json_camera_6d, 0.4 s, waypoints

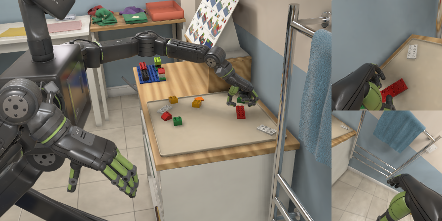R -122 143 681, 6 88 47, 100 -6 -3, 96, tips 15 -12 123, 21 106 124, 4 106 125, -13 107 122, -28 104 102. L 294 -12 1371, 5 92 40, -99 -1 13, 26, tips 16 -18 107, 16 -75 108, 6 -43 75, -9 -40 66, -21 -39 59. Base. Camera 679, -6 -88 -47
{"right": {"position": [-0.122, 0.143, 0.681], "rotation": [-0.005, -0.468, 0.884, 0.998, -0.058, -0.025], "gripper": 0.096, "thumb": [0.015, -0.012, 0.123], "index": [0.021, 0.106, 0.124], "middle": [0.004, 0.106, 0.125], "ring": [-0.013, 0.107, 0.122], "little": [-0.028, 0.104, 0.102]}, "left": {"position": [0.294, -0.012, 1.371], "rotation": [-0.121, 0.400, -0.909, -0.992, -0.007, 0.130], "gripper": 0.026, "thumb": [0.016, -0.018, 0.107], "index": [0.016, -0.075, 0.108], "middle": [0.006, -0.043, 0.075], "ring": [-0.009, -0.040, 0.066], "little": [-0.021, -0.039, 0.059]}, "base": [0.000, 0.000, 0.000]}

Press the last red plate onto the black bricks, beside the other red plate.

{"right": {"position": [-0.122, 0.143, 0.681], "rotation": [-0.005, -0.467, 0.884, 0.998, -0.059, -0.026], "gripper": 0.096, "thumb": [0.015, -0.012, 0.123], "index": [0.021, 0.106, 0.124], "middle": [0.004, 0.106, 0.125], "ring": [-0.013, 0.107, 0.122], "little": [-0.028, 0.104, 0.102]}, "left": {"position": [0.293, -0.012, 1.373], "rotation": [-0.120, 0.401, -0.908, -0.992, -0.003, 0.129], "gripper": 0.026, "thumb": [0.016, -0.018, 0.107], "index": [0.016, -0.075, 0.108], "middle": [0.006, -0.043, 0.075], "ring": [-0.010, -0.041, 0.066], "little": [-0.021, -0.039, 0.059]}, "base": [0.000, 0.000, 0.000]}
